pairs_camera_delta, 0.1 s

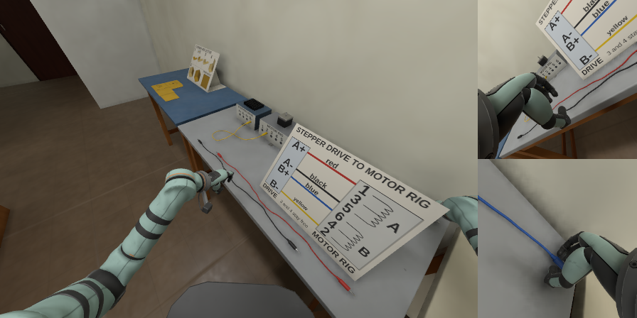R 704 216 627, 0 70 71, 81 -42 41, 14, tips 14 21 90, 14 58 91, 5 37 62. L -47 96 601, 20 51 84, -62 72 -30, 14, tips 14 -21 90, 15 -58 91, 5 -37 62. Base. Camera 599, 0 -70 -71

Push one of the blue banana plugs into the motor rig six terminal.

R: position x=+0 y=+1 z=+1 thumb thumb_x=+0 thumb_y=+0 thumb_z=+0 index index_x=-1 index_y=+0 index_z=+0 middle middle_x=+0 middle_y=+0 middle_z=+0 | L: position x=+0 y=+0 z=+0 grip=+1 thumb thumb_x=+0 thumb_y=+0 thumb_z=+0 index index_x=+0 index_y=+0 index_z=+0 middle middle_x=+0 middle_y=+0 middle_z=-1 | base forward=+0 left=+0 turn_left=+0.0
